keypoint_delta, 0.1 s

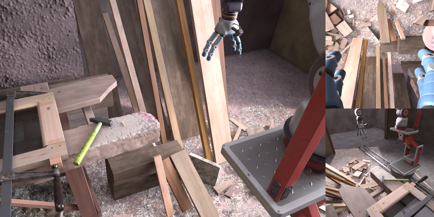R 274 529 1046, 0 100 0, -91 0 -41, 126, tips 18 -74 147, 18 74 147, -18 74 147, -18 -74 147. Base. Camera 819, 3 63 78, 100 -5 0

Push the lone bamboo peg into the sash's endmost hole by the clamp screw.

R501501501 B500525500
